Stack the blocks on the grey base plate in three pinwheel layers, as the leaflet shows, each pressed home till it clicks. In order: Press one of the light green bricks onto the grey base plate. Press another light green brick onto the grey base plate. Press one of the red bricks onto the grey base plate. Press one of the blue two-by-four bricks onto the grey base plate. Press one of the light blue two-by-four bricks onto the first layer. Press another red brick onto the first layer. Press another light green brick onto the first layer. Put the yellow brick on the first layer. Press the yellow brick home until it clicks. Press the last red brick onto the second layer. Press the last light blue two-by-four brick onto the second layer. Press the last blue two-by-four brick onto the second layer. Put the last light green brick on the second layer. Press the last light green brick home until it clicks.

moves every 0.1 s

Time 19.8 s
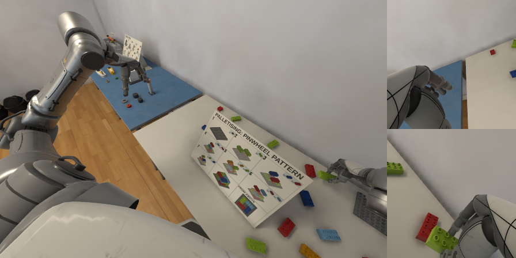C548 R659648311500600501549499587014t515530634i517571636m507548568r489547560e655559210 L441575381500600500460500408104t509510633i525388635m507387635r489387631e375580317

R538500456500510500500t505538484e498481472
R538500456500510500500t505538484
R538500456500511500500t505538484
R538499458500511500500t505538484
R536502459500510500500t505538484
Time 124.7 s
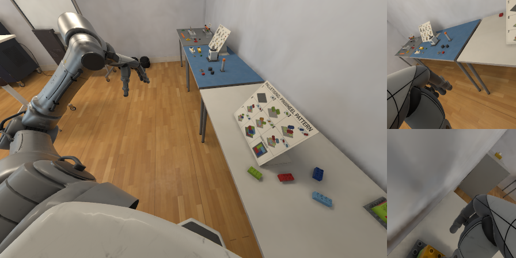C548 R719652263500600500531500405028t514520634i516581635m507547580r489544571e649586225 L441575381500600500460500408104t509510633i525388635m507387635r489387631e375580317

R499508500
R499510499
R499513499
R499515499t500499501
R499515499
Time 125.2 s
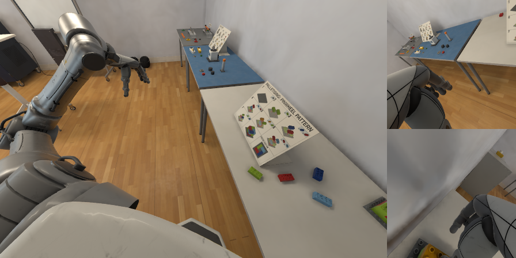C548 R720652264501600502531502405026t514521633i516581635m507547580r489544571e650586226 L442576381500600500460500408104t509510633i525388635m507387635r489387631e376580317

hold
Rt499498502
hold
hold
R499504498t499495501i500502500
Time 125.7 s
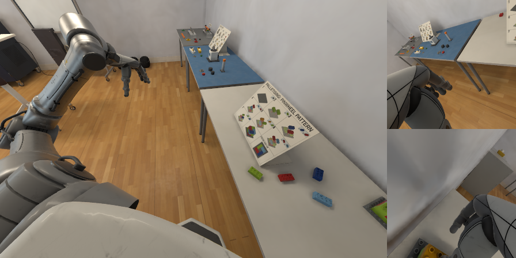C548 R721652264501600503531503405026t514522634i516581635m507547580r489544571e650586226 L442576381500600500460500408104t509510633i525388635m507387635r489387631e377580318

R499493499497499500500t499494501
R497489502497497500500t499494501
R493487506498494500500t499495500e502492495
R487490512499488500500t500499500
R483492518500483499500t500502499
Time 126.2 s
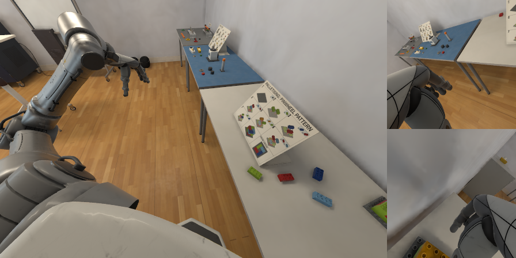C548 R717648266500600500540500408034t513515635i516583635m507547580r489544571e650584222 L441575381500600500460500408104t509510633i525388635m507387635r489387631e375580317

R481497521500481500500
R483497522500480500500
R483498522501480500500t500501500
R482496522501480500500
R481496521501481500500
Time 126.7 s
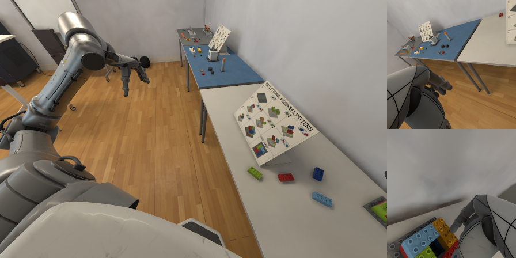C548 R708647278501600501569500427031t513518634i516583635m507547580r489544571e650583217 L441575381500600500460500408104t509510633i525388635m507387635r489387631e375580317

R482497521500481500500
R482498522500480500500e501496498
R482497522501480500500
R482496521501480500500
R481497519501481500500
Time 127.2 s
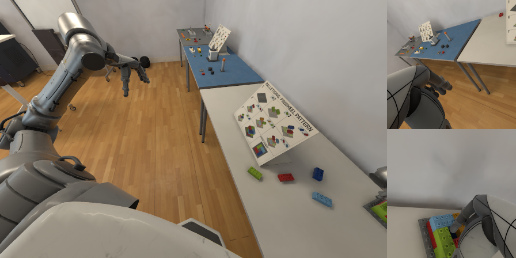C548 R699646289501600501590499456030t513518634i516583635m507547580r489544571e651581215 L441575381500600500460500408104t509510633i525388635m507387635r489387631e375580317

R479498517500480500500
R476499514500480501500
R475499513500481501500
R475499512501481501500
R475500512501480500500e501496494
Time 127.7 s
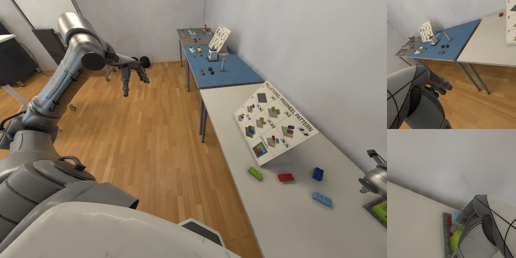C548 R687645297501600501599499489030t513518634i516583635m507547580r489544571e651580211 L441575381500600500460500408104t509510633i525388635m507387635r489387631e375580317

R475500512500480500500e502493496
R475499512500480500500e501496497
R475499513500480501500e500499496
R476499512500481501500e500499497
R476499512500481501500e501497499
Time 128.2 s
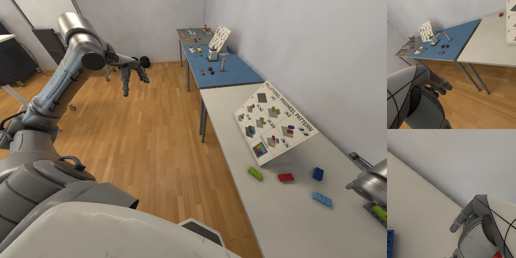C548 R674645304501600500597499525030t513518634i516583635m507547580r489544571e651578209 L441575381500600500460500408104t509510633i525388635m507387635r489387631e375580317

R475499512500480500500
R475499512501480500500
R475499512501480500500
R475500512500480501500
R475501511500480501500
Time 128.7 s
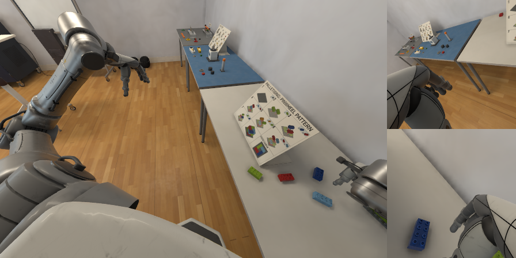C548 R662645311501600500582499557030t513518634i516583635m507547580r489544571e652577209 L441575381500600500460500408104t509510633i525388635m507387635r489387631e375580317

R474501509500480501500
R473502505500481500500
R472503503501481500500
R472505502501480501500
R472504502500480501500e501496500
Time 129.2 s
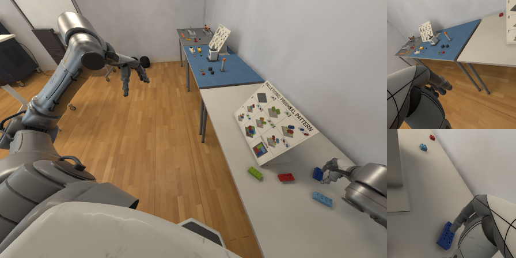C548 R648647314501600500558499582030t513518634i516583635m507547580r489544571e652577208 L441575381500600500460500408104t509510633i525388635m507387635r489387631e375580317

R472504502500480501500e501496502
R472504502500481501500e501497502
R472504501500480501500
R472503501500480500500
R473504502501480500500
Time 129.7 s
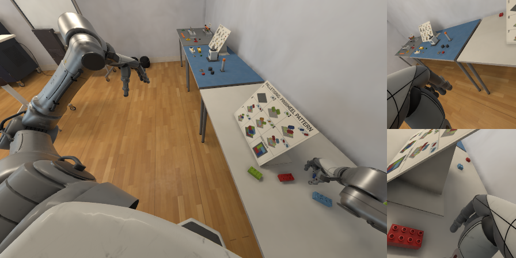C548 R633649315501600500525500597030t513518634i516583635m507547580r489544571e652576209 L441575381500600500460500408104t509510633i525388635m507387635r489387631e375580317

R472504502501481501500
R472504502500481501500
R474504502500481501500
R480505501500486501500
R487505500500491501500
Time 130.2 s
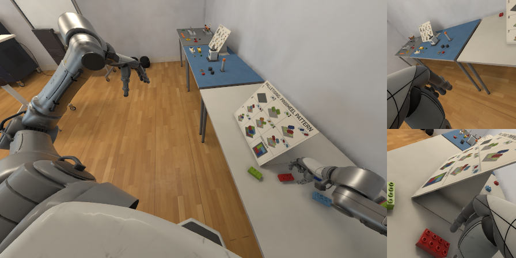C548 R620652317501600500494500600030t513518634i516583635m507547580r489544571e653576212 L442575381500600500460500408104t509510633i525388635m507387635r489387631e375580317

R494503500
R498501500
R500500499500500500500
hold
R500500499t500502500i500499501
R499504501500501500500i500499500
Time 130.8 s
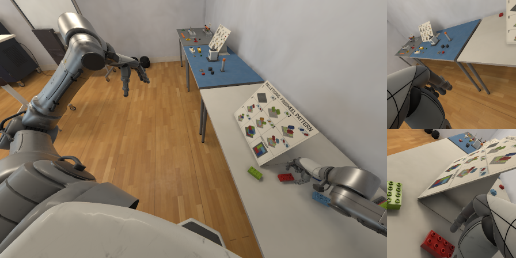C548 R619653317500600500490500599030t513519634i516583635m507547580r489544571e652576213 L441575381500600500460500408104t509510633i525388635m507387635r489387631e375580317

R498509502500502500500t501511498i502490498m500500499r500500499
R498514502500503500500t500501500i500498500m500501500r500500501
R498516501t500504499i500496500r500499500
R499514500t499497501i499503501m500500501r500500501
R500509500
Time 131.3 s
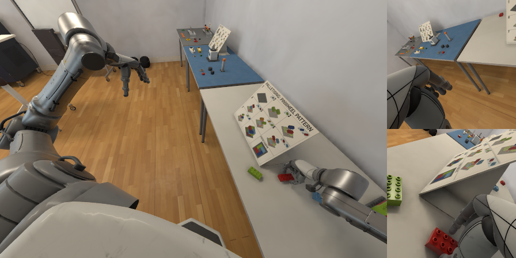C548 R618660318500600500493500600023t514524634i516578635m507547580r489543571e651582214 L441575381500600500460500408104t509510633i525388635m507387635r489387631e375580317

R500504499
hold
R500500499
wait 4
R501499499
hold
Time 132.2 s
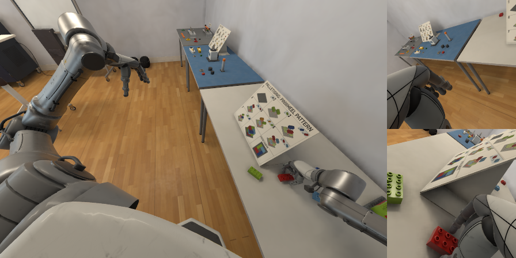C548 R618661318500600500493500600025t514522634i516579635m507547580r489544572e650583214 L441575381500600500460500408104t509510633i525388635m507387635r489387631e375580317

hold
hold
Rt501505500i500497500
Rt501509500i500493500
Rt502511500i500490500
Rt502511500i501489500
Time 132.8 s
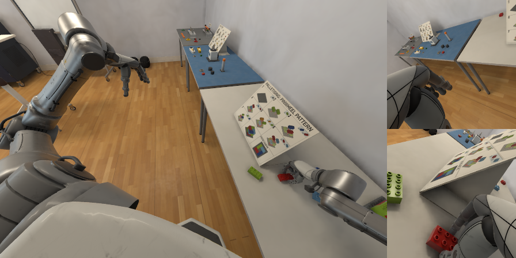C548 R618661318500600500493500600015t515529635i516574636m507547580r489544572e650583214 L441575381500600500460500408104t509510633i525388635m507387635r489387631e375580317

Rt500501499i500498499
Rt501515495i502485495m500500498r500500498
Rt503529489i505471489m500500496r500500497
Rt505539483i507463484r500500497
R500495499t504538484m500500497r500500497
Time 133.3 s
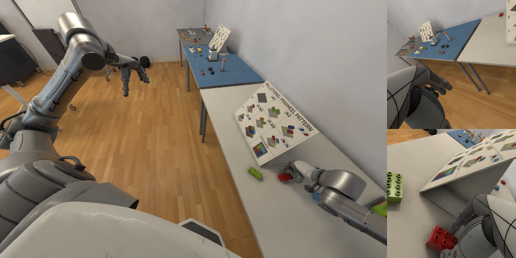C548 R618661318500600500493500600012t515531634i517572635m507547576r489544569e650583214 L441575381500600500460500408104t509510633i525388635m507387635r489387631e375580317

R502487498500501500500t504538483i505463483m500500497r500500497
R509476495500504500500t504538484m500500497r500500497
R519466491500509500500t504537484m500500497r500500497e508471489
R530465486500513500500t504537484m500500497r500501497
R538471483500516500500t504538484m500500497r500501497
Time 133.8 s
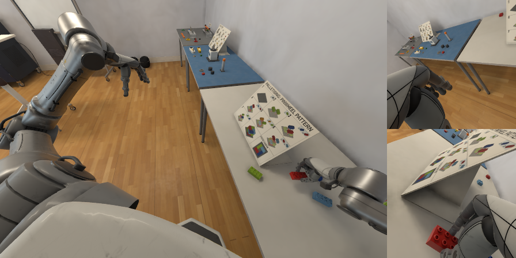C548 R627648314500600500507500600012t515531634i517572635m507547572r489544564e653573209 L441575381500600500460500408104t509510633i525388635m507387635r489387631e375580317

R544482480500518500500t504538484m500500497r500501497
R548491478500518500500t504537484m500501497
R550497477500518500500t504538483r500501498
R551499477500519500500t504538483m500501498
R551499477500519499500t504537484m500501499r500502499
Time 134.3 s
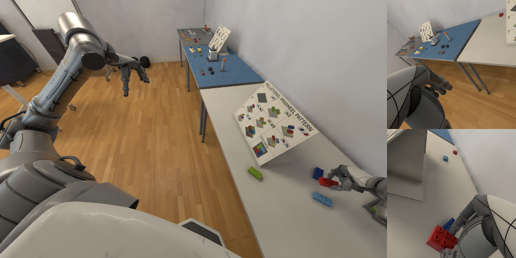C548 R653644303499600500539500592013t515531634i517572635m507548568r489546561e653563198 L441575381500600500460500408104t509510633i525388635m507387635r489387631e375580317

R550499476500519499500t504537484
R550499476500519499500t504537484e499487491
R551498477500519500500t504537484e499490493
R551498478500519500500t504537484e499493495
R550498477500519499500t504537484e499496495
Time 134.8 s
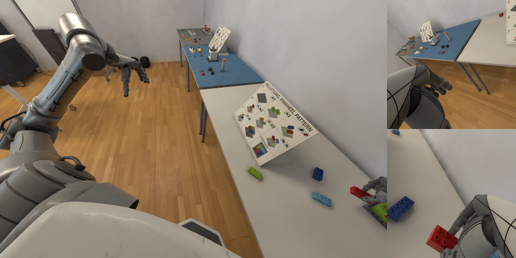C548 R679644292499600500567500574013t515531634i517572635m507549568r489547560e652558192 L441576381500600500460500408104t509510633i525388635m507387635r489387631e375580317

R550498477500519499500t504537484e500496499
R550498477500519499500t504537484
R551497478500519499500t504537484
R550500477499519499500t504537484
R549499479499519499500t504537484
